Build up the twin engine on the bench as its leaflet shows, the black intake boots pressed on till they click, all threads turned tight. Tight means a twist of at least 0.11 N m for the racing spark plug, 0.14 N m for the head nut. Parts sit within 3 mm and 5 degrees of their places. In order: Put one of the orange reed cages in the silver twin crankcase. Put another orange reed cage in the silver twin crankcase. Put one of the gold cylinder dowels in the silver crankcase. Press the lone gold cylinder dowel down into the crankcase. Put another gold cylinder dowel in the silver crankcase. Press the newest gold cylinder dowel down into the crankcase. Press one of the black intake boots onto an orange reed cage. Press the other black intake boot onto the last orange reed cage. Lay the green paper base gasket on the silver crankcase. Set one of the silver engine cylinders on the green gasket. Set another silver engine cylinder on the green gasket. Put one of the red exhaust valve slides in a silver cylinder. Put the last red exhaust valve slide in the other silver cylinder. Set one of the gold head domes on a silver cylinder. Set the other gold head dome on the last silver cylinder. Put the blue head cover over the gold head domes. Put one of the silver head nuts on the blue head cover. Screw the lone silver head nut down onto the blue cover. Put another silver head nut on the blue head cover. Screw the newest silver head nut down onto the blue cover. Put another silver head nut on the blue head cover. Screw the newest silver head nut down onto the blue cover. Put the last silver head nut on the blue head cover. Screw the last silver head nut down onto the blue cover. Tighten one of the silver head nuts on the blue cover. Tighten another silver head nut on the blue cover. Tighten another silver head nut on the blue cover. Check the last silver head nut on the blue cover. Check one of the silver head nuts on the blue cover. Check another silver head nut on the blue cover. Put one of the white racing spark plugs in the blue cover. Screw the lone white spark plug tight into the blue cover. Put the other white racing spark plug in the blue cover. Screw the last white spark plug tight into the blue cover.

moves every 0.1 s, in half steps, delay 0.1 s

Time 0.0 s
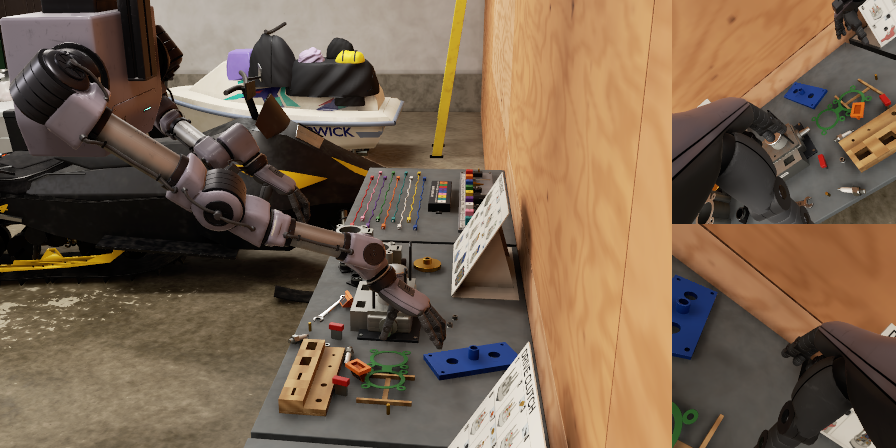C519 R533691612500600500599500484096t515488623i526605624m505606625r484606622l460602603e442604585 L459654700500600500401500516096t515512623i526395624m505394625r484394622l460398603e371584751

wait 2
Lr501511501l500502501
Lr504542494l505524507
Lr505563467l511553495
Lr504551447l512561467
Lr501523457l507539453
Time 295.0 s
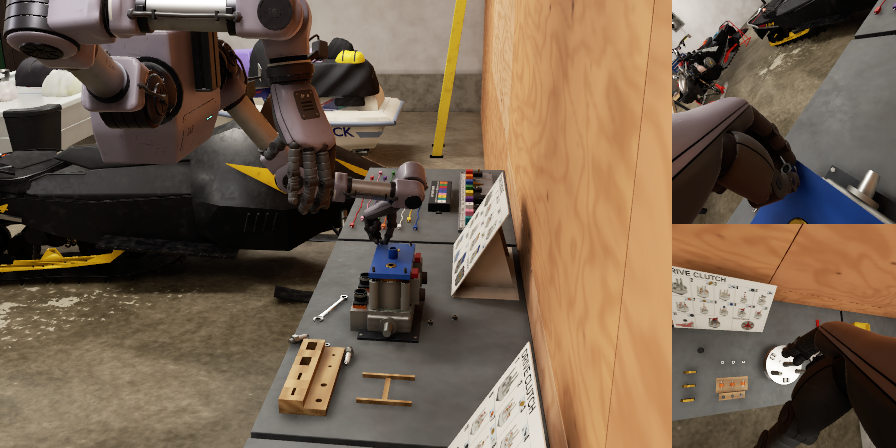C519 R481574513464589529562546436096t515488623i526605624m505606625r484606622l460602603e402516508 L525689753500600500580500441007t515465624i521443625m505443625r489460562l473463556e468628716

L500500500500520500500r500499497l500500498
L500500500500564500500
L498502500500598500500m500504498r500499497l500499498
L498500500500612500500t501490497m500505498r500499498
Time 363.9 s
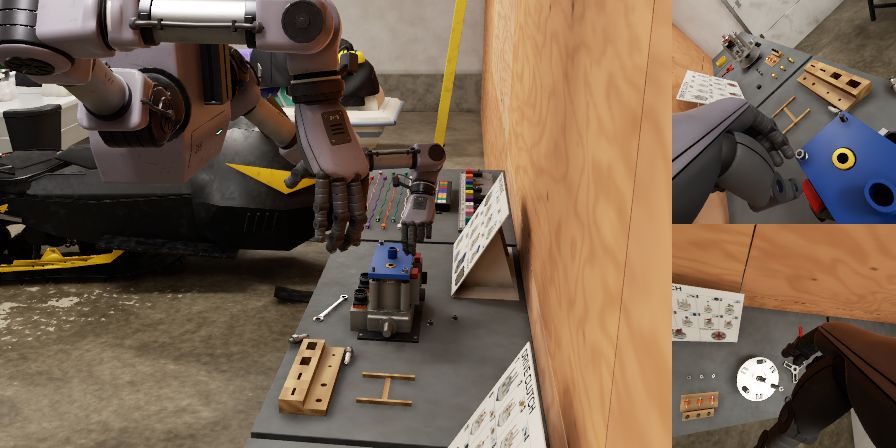C519 R492574479464589529561546436096t515488623i526605624m505606625r484606622l460602603e414516474 L543679712500600500531500595022t515472625i522435625m505434625r489460566l473462559e483614705

B526556498
B527559498
B528561498
B529561498
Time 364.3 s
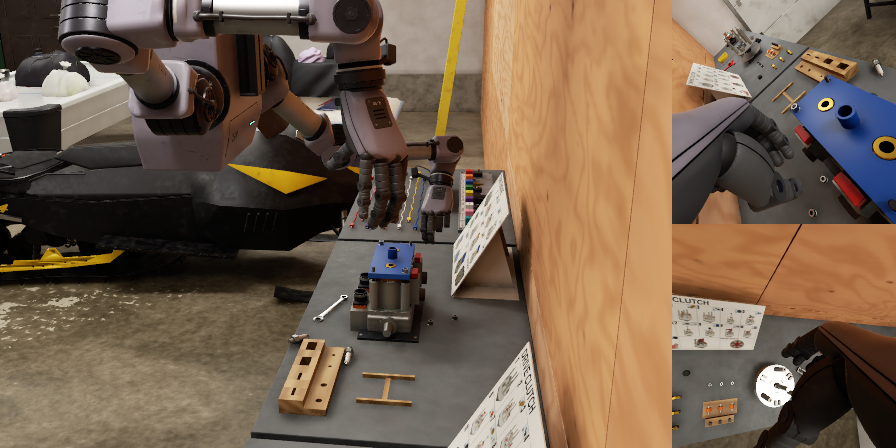C519 R506574500465589529561546435096t515488623i526605624m505606625r484606622l460602603e427516495 L558679733500600500531500595022t515472625i522435625m505434625r489460566l473462559e497614726

B529560498
B527558499
B524552499
B522547499
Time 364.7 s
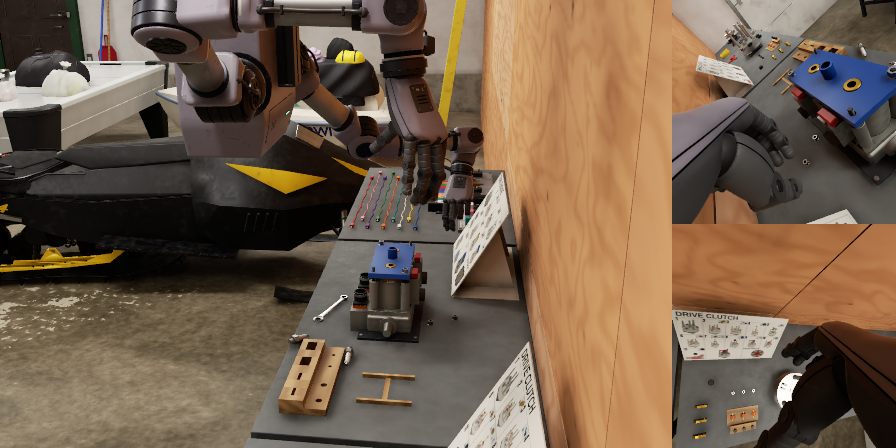C519 R522574523465589530561546435096t515488623i526605624m505606625r484606622l460602603e443516518 L575679756500600500532500595022t515472625i522435625m505434625r489460566l473462559e514614749

B518539499
B514531499
B510521499
B505511500
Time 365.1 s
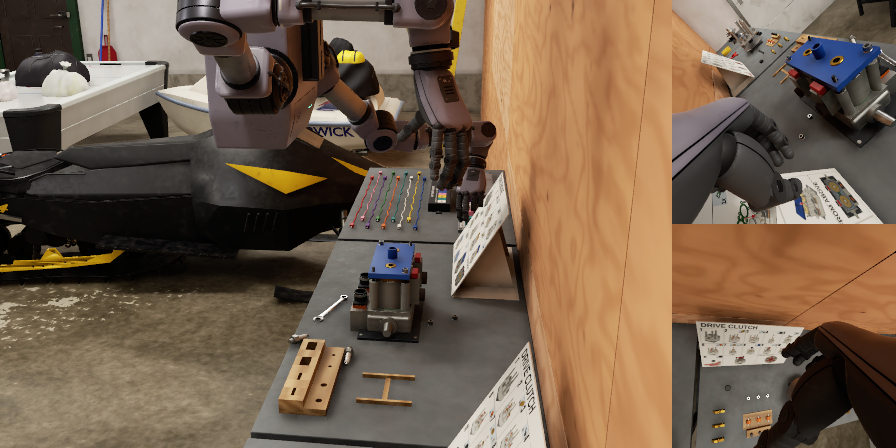C519 R532574539465589530561546435096t515488623i526605624m505606625r484606622l460602603e453516534 L586679772500600500532500595022t515472625i522435625m505434625r489460566l473462559e525614764

hold
L498502498
hold
hold
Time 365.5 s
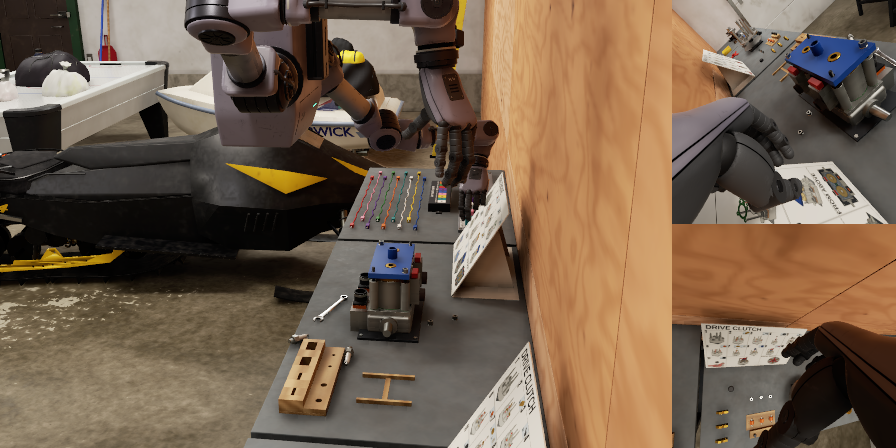C519 R534574541465589529561546435096t515488623i526605624m505606625r484606622l460602603e455516537 L588679773500600500532500595022t515472625i522435625m505434625r489460566l473462559e527614767

hold
hold
L494518478500498500500
L486538453500494500500
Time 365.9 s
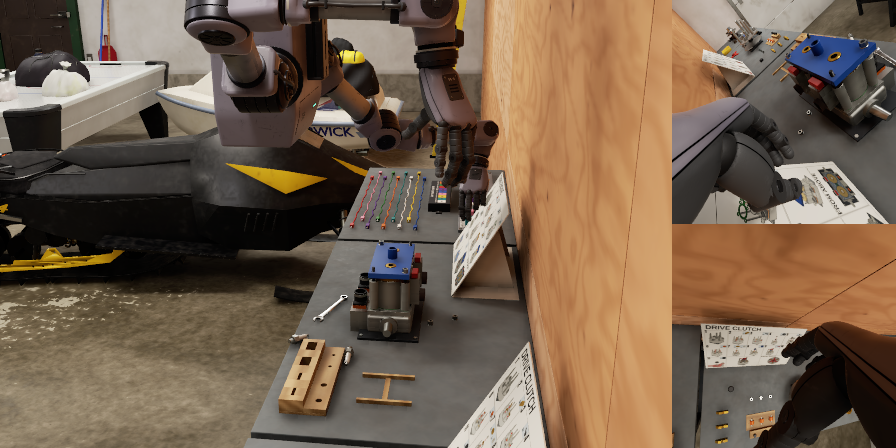C519 R534574541465589530561546435096t515488623i526605624m505606625r484606622l460602603e455516537 L588679773500600500532500595022t515472625i522435625m505434625r489460566l473462559e527614767

L476562426500492500500
L475572414500490500500
L473578404500488500500
L473578404500488500500
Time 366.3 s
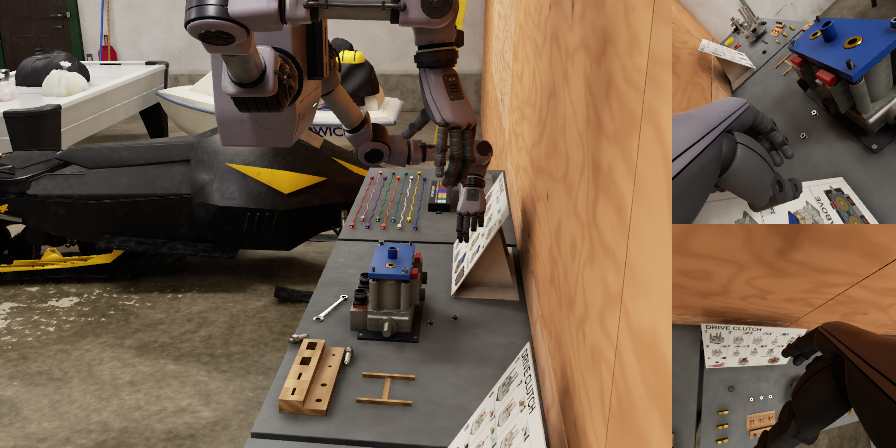C519 R534574541465589530561546435096t515488623i526605624m505606625r484606622l460602603e455516537 L583693757500600500526500597022t515472625i522435625m505434625r489460566l473462559e520622762

L473578408500488500500
L475576408498488498500
L473576406500488498500
L473574410500488500500
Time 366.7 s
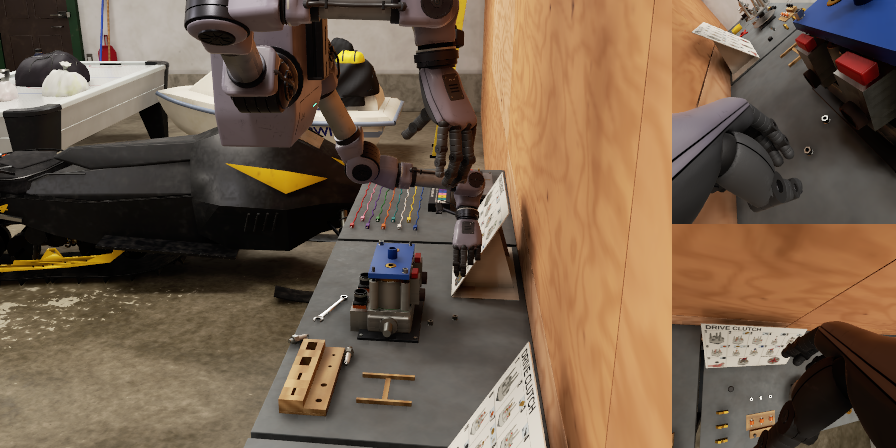C519 R534574541465589529561546435096t515488623i526605624m505606625r484606622l460602603e455516537 L577711735500600500516500599022t515472625i522435625m505434625r489460566l473462560e511634747

L478562421500490500500
L484546443500494498500
L492526471
L497510490500498500500
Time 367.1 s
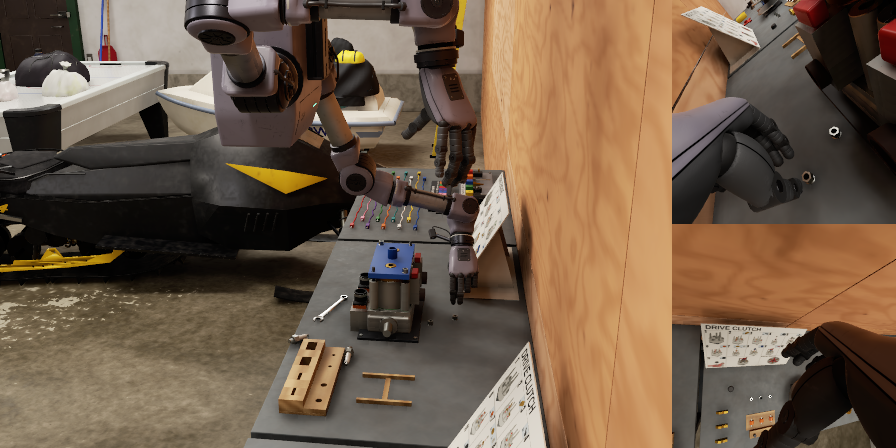C519 R534574541465589529561546435096t515488623i526605624m505606625r484606622l460602603e455516537 L573721722500600500511500599022t515472625i522435625m505434625r489460566l473462560e509637739

hold
hold
hold
hold
hold
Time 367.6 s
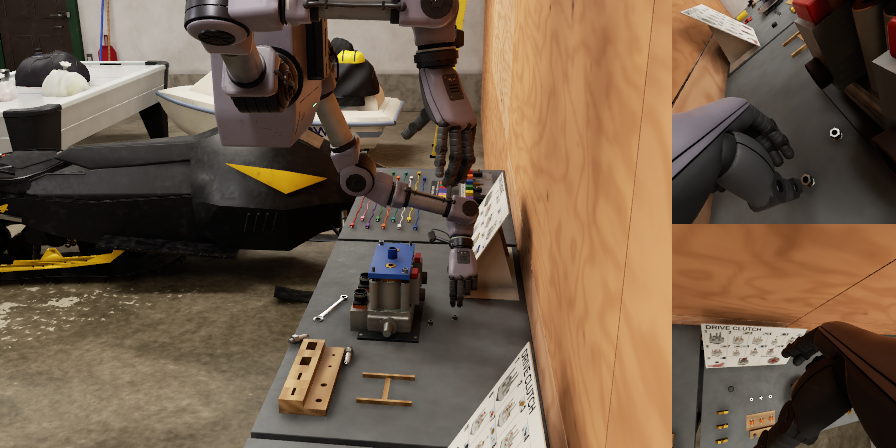C519 R534574541465589530561546435096t515488623i526605624m505606625r484606622l460602603e455516537 L573722722500600500510500599022t515472625i522435625m505434625r489460566l473462560e508637737

L500500498
hold
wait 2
L500516500500498500500
L500530500500496500500
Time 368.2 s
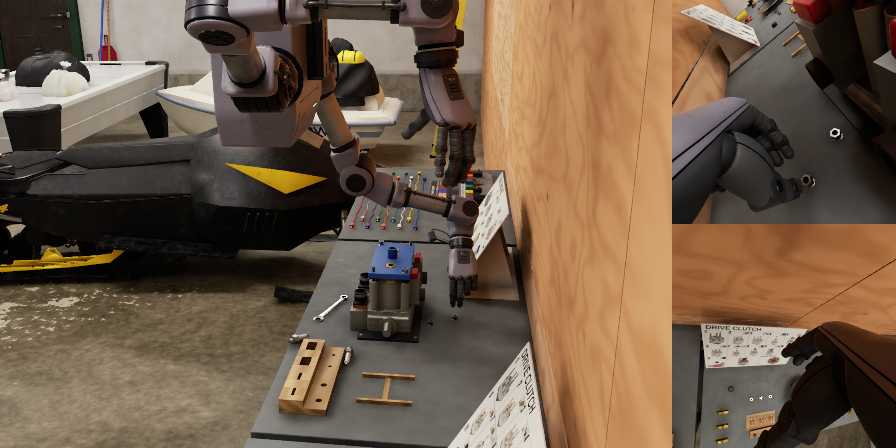C519 R534574541465589530561546435096t515488623i526605624m505606625r484606622l460602603e455516537 L573722722500600500510500599022t515472625i522435625m505434625r489460566l473462560e508637737

L500536500500496500500
L500534500t500498500m500501501
L500532500t500495500i500503501m500504501
L500530500m500505500
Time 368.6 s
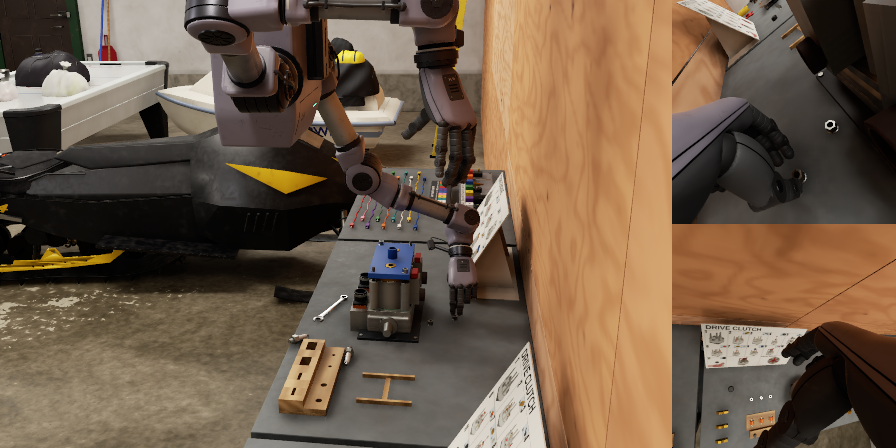C519 R534574541465589530561546435096t515488623i526605624m505606625r484606622l460602603e455516537 L573729722500600500508500600022t515472625i522435625m505435625r489460566l473462560e513635735

L500518500t500495500i500504500m500506499
Lt500495500i499506500m500506500
Lt500495500i499506500m500505500
Lt500495500i499506500m500505500
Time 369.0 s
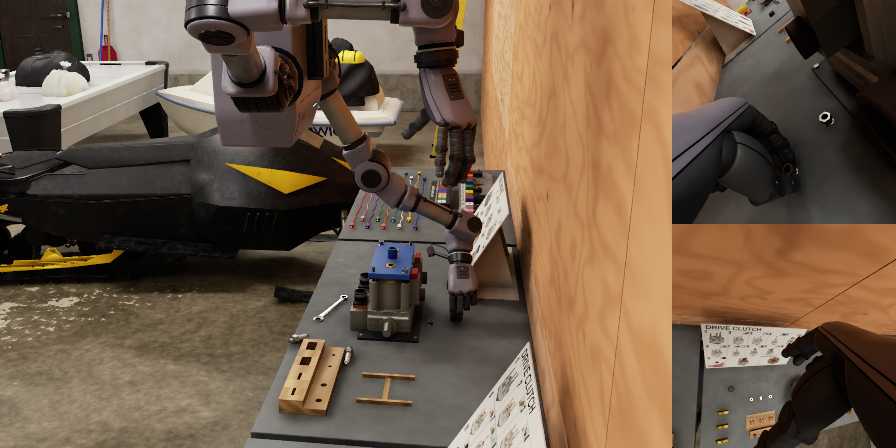C519 R534574541465589530561546435096t515488623i526605624m505606625r484606622l460602603e455516537 L573733722500600500508500600010t515466625i522439626m505441625r489460566l473462560e518633734

Lt500498499i500502499m500502499
Lt500492497i500503498m500504498r500500499l500500499
Lt501487495i500505498m500506497r500500497l500500497
Lt501484494i499507497m500507496
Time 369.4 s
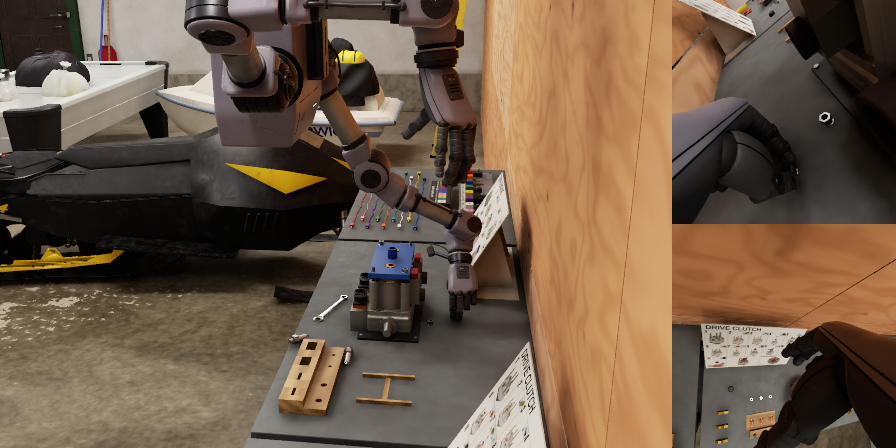C519 R534574541465589530561546435096t515488623i526605624m505606625r484606622l460602603e455516537 L573733722500600500508500600007t515465625i521442625m505443626r489460566l473462559e518633734

L500496500r500500497
L502476500500498500500t501486495i499508497r500500497l500500498
L500454502500496500500l500500498
L500434502500488500500r500500497l500500498
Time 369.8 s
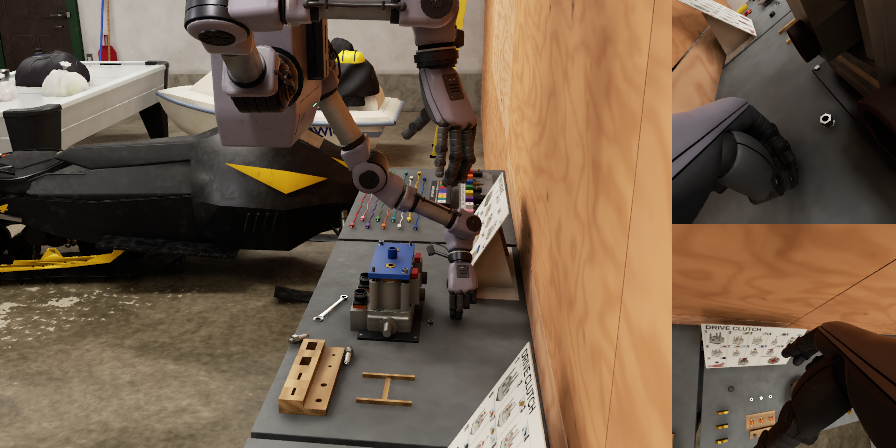C519 R534574541465589530561546435096t515488623i526605624m505606625r484606622l460602603e455516537 L573731721500600500507500600005t515463624i521442625m505443625r489460562l473462556e515635734

L498422502500476500500l500500498
L498406500500460500500t502487496r500499497l500499498
L496398502500446500500
L491404509498436500500
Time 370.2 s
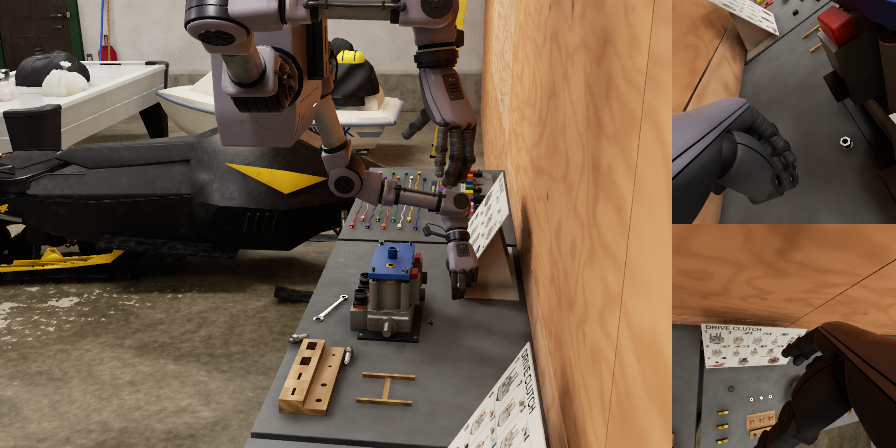C519 R534574541465589530561546435096t515488623i526605624m505606625r484606622l460602603e455516537 L573714722500600501490499600005t515463624i521442625m505444625r488459559l473462554e499639742

L483420515498430500500r500499498l500499498
L477442520498430500500
L474454524498428500500
L470466528498426500500
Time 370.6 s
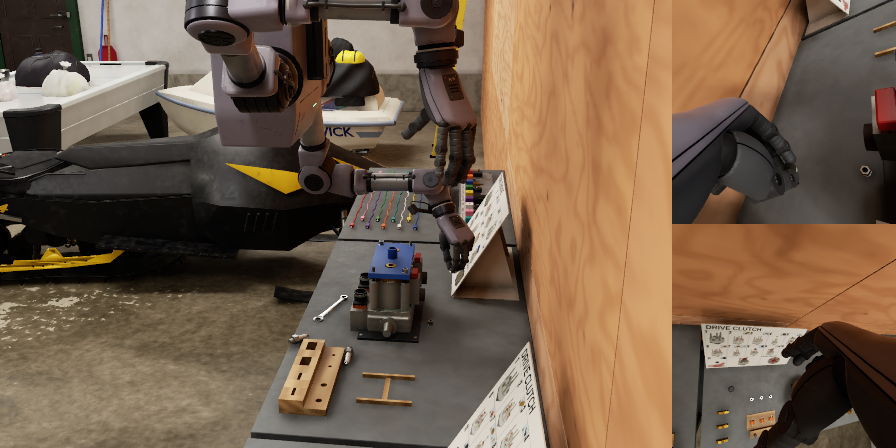C519 R534574541465589530561546435096t515488623i526605624m505606625r484606622l460602603e455516537 L569696725500600500439499580005t515463624i521442625m505444625r488458556l472461551e475638752

L470474530500428498500
L468480531500428498500
L466484533500430500500
L467486535500430500500
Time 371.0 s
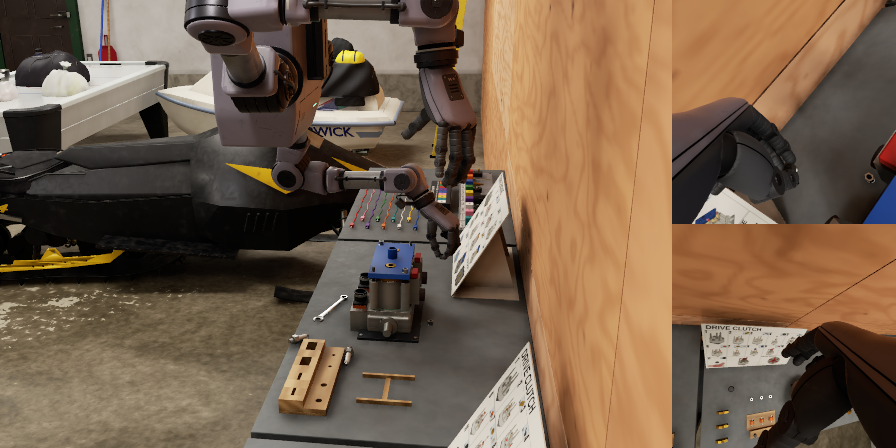C519 R534574541465589530561546435096t515488623i526605624m505606625r484606622l460602603e455516537 L562690732500600499408500538005t515463624i521442625m505444625r488458556l472461551e459636750

L467488535502428500500
L466490533502428500500
L466490533502430500500
L465490535502428500500
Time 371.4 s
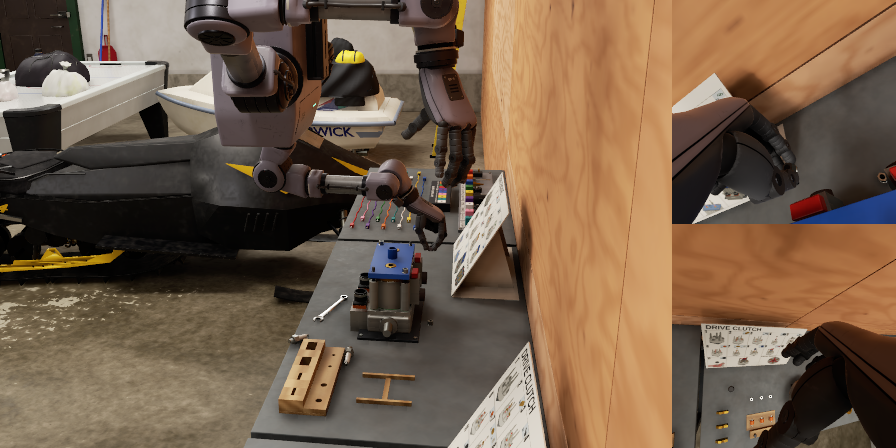C519 R534574541465589530561546435096t515488623i526605624m505606625r484606622l460602603e455516537 L556688738500600499400500493005t515463624i521442625m505444625r488458556l472461551e451635744

L467490535500430500500
L468490533500432502500
L470490530502438502500
L476492524502450500500
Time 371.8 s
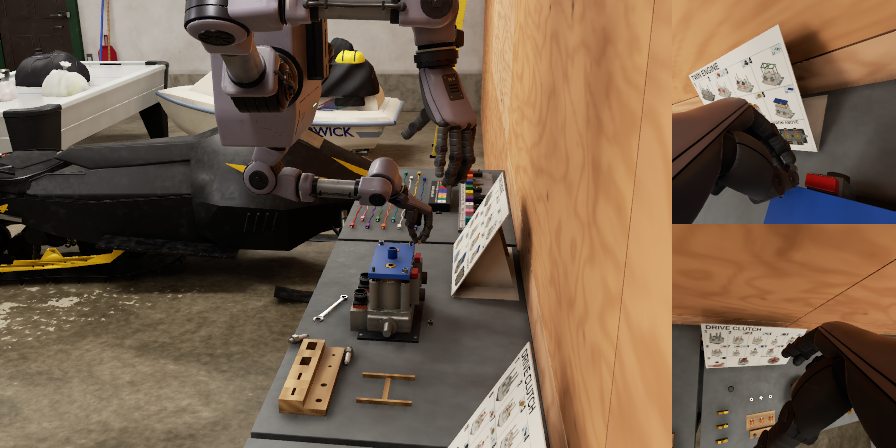C519 R534574541465589530561546435096t515488623i526605624m505606625r484606622l460602603e455516537 L549685746500600499417500445005t515463624i521442625m505444625r488458556l472461551e447635738

L481496517502460500500
L489498511502476502500
L496500502500492502500
hold
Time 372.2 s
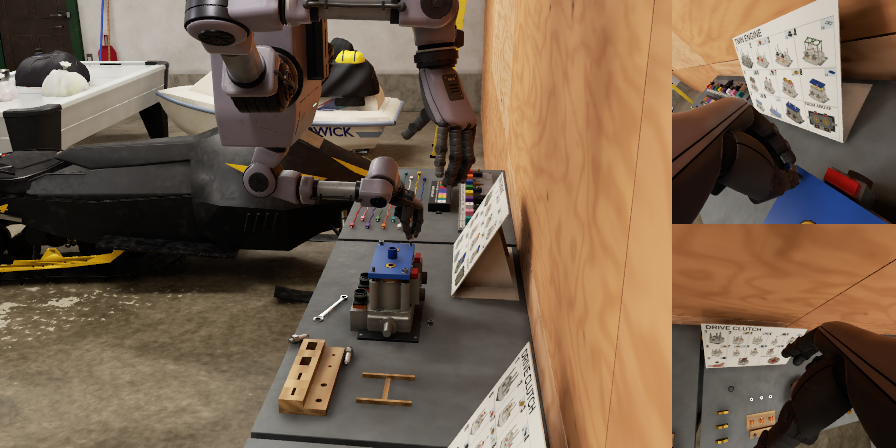C519 R534574541465589530561546435096t515488623i526605624m505606625r484606622l460602603e455516537 L545684750501600500436501423005t515463624i521442625m505444625r488458556l472461551e447636734

hold
hold
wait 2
L500508502
L498514502
